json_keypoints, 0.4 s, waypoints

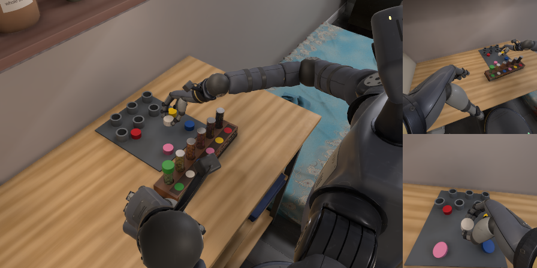R 644 -171 76, 19 46 -87, 93 -38 1, 29, tips 15 24 124, 24 68 125, 6 68 125, -10 40 62, -21 40 56. L 334 285 363, -12 -50 -86, -99 10 8, 96, tips 15 12 123, 21 -106 124, 4 -106 125, -13 -107 122, -28 -104 102. Base. Camera 144 569 907, 32 -63 -71, -87 -50 5
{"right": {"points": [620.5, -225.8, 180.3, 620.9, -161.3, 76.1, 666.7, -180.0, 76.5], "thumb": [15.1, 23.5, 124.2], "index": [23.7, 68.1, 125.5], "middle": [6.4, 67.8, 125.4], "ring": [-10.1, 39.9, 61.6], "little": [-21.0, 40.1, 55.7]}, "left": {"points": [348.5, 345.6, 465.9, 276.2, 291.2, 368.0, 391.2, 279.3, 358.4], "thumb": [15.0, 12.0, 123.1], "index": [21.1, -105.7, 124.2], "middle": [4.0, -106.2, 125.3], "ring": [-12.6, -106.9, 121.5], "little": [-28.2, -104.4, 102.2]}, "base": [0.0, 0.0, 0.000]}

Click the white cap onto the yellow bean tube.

{"right": {"points": [572.6, -165.8, 229.4, 567.0, -103.5, 125.5, 601.2, -110.0, 125.6], "thumb": [15.7, 32.7, 122.9], "index": [23.0, 63.6, 124.9], "middle": [6.3, 64.4, 124.0], "ring": [-10.0, 40.7, 57.1], "little": [-21.4, 40.9, 52.5]}, "left": {"points": [348.4, 345.9, 465.7, 276.1, 291.5, 367.8, 391.1, 279.7, 358.2]}, "base": [0.1, 0.0, 0.000]}
